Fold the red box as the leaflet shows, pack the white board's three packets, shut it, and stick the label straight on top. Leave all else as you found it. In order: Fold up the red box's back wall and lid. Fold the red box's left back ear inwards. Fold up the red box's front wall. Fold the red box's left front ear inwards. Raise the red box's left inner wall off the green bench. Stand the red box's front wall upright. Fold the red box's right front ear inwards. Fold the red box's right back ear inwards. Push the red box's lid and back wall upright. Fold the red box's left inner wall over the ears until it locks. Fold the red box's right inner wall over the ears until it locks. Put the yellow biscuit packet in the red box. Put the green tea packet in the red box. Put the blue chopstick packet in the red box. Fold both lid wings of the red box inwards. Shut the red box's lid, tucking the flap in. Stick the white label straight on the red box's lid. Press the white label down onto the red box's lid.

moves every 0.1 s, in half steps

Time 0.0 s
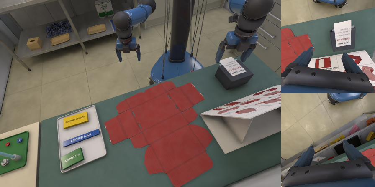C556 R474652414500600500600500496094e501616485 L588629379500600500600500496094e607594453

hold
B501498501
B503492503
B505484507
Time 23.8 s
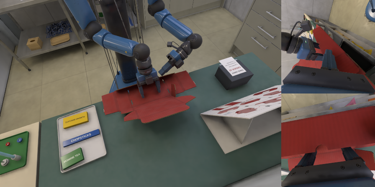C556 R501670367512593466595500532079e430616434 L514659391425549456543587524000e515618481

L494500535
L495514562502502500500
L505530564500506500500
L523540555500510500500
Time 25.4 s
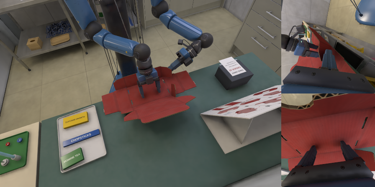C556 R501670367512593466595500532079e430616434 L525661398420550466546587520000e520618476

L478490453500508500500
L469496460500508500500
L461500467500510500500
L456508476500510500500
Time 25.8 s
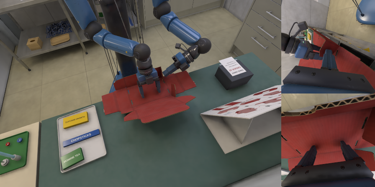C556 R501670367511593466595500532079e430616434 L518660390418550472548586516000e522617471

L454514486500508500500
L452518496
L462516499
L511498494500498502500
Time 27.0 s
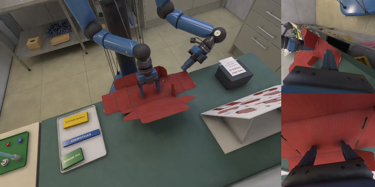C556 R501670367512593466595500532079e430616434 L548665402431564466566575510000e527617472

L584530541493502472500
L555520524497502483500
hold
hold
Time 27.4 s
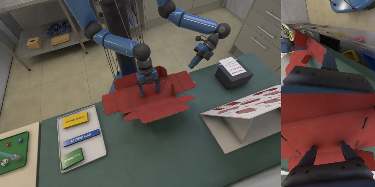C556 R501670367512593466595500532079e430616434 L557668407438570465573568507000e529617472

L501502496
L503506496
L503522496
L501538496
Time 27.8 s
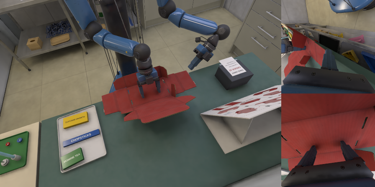C556 R501670367512593466595500532079e430616434 L557671407438570465573568507000e529617472

L497544495
L491540494
L481522491
L473502489
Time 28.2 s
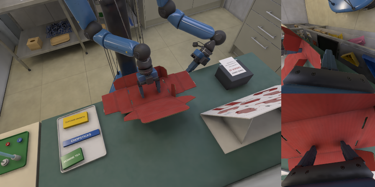C556 R501670367511593466595500532079e430616434 L554677406438570465573568507000e529617472

L477474490
L483452491498500500500
L485442491496500499500
L483442491496500499500
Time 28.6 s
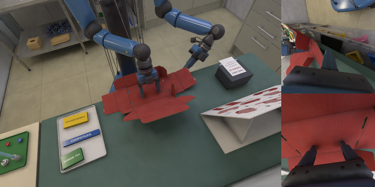C556 R501670367511593466595500532079e430616434 L550666405439570463574567506000e524618475

L480442488494500499500
L474446487494500499500
L470448485492500497500
L467452482491500496500
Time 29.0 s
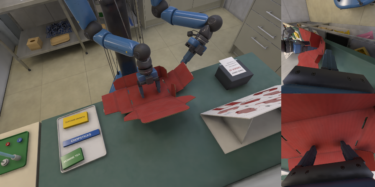C556 R501670367511593466595500532079e430616434 L544654403441570460575566503000e519618478

L463456477492500497500
L460462473
L457470470498500500500
L452476471
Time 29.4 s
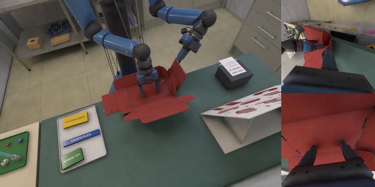C556 R501670367511593466595500532079e430616434 L534646398442570458577564501000e516618480

L448480470498500498500
L447484468
L446494470498498498500
L446502470499498496500
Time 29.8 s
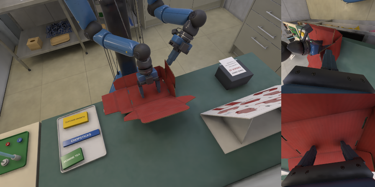C556 R501670367511593466595500532079e430616434 L522643392444571456578562501000e514618483

L446506472499498496500
L454506473
L501502494
L552498517501502504500
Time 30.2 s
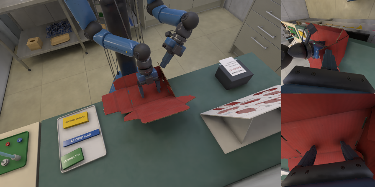C556 R501670367512593466595500532079e430616434 L518643390446571456579561501000e513618484

L576496532501502506500
R495522503504500503491 L579494534503502507500
R488486500 L580488539503502505500
R478442498504500501482 L574482540505498505510
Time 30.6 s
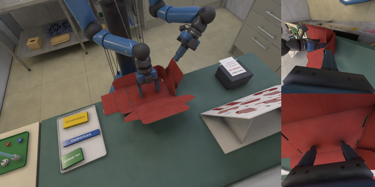C556 R499667367511594467595500532076e429616434 L535641398442570457576565502000e516619481

R472408495503500496500 L531486530513482508507
R460408499508500491475 L483494515522468512510
R438438505516500478500 L458500507526460515500
R417470512526498468482 L455500504528458515511
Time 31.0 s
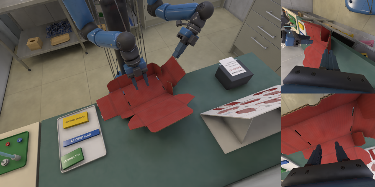C556 R488651367522595476594486531037e424617436 L532639401446571455566569530004e513619484

R408492514531498461500 L457502502528458515500
R408498512532500459485 L459502501526458515516
R408500512532500459500 L461506501526458515500
R408500516532498457484 L461508503525458517506
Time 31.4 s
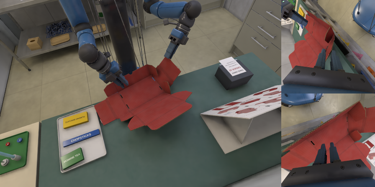C556 R467650370551586499584451525009e413618444 L523640401453575454543566562026e508618491

R411502521532498457500 L461512501525458517500
R414508525530500459500 L462516499528458515506
R428526540521502461500 L462520499528458515500
R443546555515502464500 L462524497526458515506
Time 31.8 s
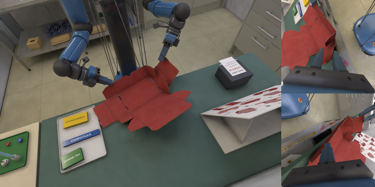C556 R450654377575565513563424513000e412618448 L514644401458579455513554583038e507617498

R455558567510502467500 L462526497525458517500
R466556565507504473500 L462526497525458517506
R482536542505502485500 L462526497526458515500
R496514513 L464524498524462514500
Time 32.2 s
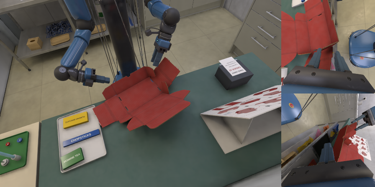C556 R444663388586550514549413508000e414618456 L506650401463583459479536591044e509617501

R500504500500500500500 L478514498515476509500
hold
L500500500502498502500
hold
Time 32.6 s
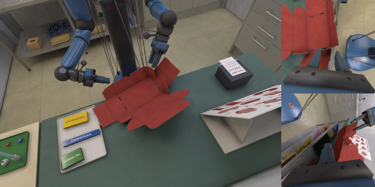C556 R444663388586550513549413508000e414618456 L504651400463584460472531591044e510617501

hold
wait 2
L500498502
hold
hold
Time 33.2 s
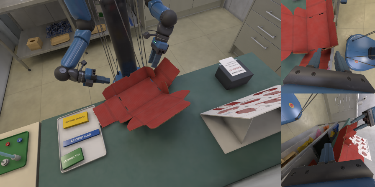C556 R444663388586550513549413508000e414618456 L504651401463584460472531591044e510617501

hold
L460496495502484500500
L423492488504470503500
L409494488506466503500
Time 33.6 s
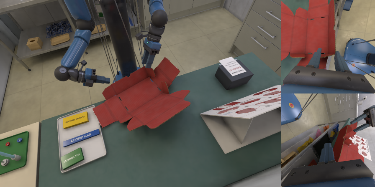C556 R444663388585550513549413508000e414618456 L493650399468585457459528586044e513616503

L415502487506466503500
L440530481502478502500
L470554476500492502490
L486554475
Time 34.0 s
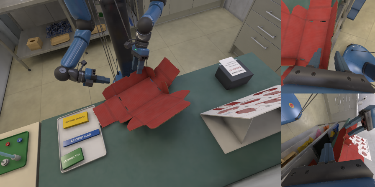C556 R444663388586550513549413508000e414618456 L482658395473585455447526580044e518617499

L492540476500500500473
L498522479
L503506484500502500460
L506500487500502500470
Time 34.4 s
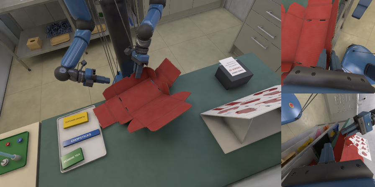C556 R444663388586550513549413508000e414618456 L482662391473585455448527581011e517618495

L508500487
L506500491
L505498497
L516500501507506505500
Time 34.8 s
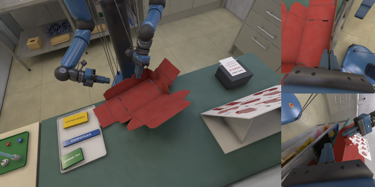C556 R444663388586550513549413508000e414618456 L483662389473585456448526582007e516618493

L530500503515512509500
L536500500519516509500
L537502498519516509500
L536502500519516509500
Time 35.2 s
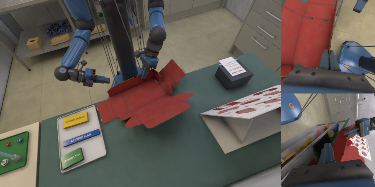C556 R444663388586550513549413508000e414618456 L491662389462588471457511590007e514618487

L538500501519516507500
L538500501521516508500
L536502500521516508500
L523502498513510504500
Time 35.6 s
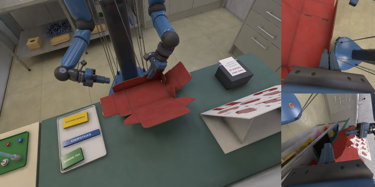C556 R444663388586550513549413508000e414618456 L499662389454588488468496595007e515618476

L508502499
hold
hold
R509496495500498500500
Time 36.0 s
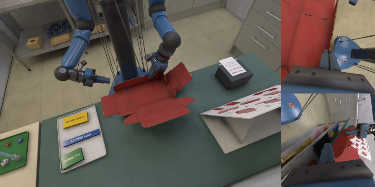C556 R444663388586550514549413508000e414618456 L499662389454588489468495595007e515618474

R518494491
R522494488500498500500 L499502504
R524494488500498500500
R524494488500498500500 L497500504
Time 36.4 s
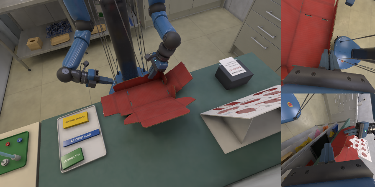C556 R449662385585550515549414509000e413618454 L500662389454588489468495595007e515618475

R523496486500498500500
R522498467
R524502447
R525506441500498500500 L500500500
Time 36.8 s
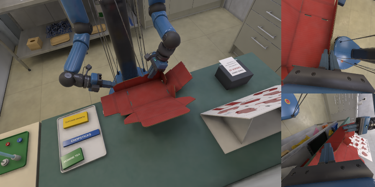C556 R455662377585550516549413509000e412619447 L499662390454588489468495595007e515618475

R528506448500496500500
R534506457500494500500
R542506467500492500500
R550508481500492500500
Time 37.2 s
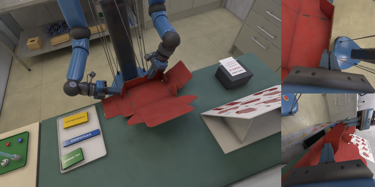C556 R463664368584550521548413512000e412618435 L499662390454588488467495594007e515618475

R554510491498490502500
R553510509498490502500
R551508523500492500500
R544508536500494500500
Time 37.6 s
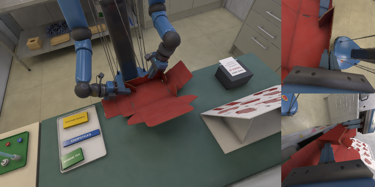C556 R474666371582550527548414516000e414617432 L499662390454588489468495595007e515618475

R532506534
R493494493500502500500
R450484448500506500500
R422480437500508500500
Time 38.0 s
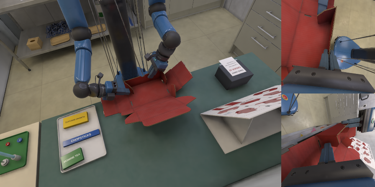C556 R470664367583551525548414515000e414617431 L499662390454588489468495595007e515618475

R410482445500508502500
R421482439499506508500
R444484425498506512500
R480498419498508514500
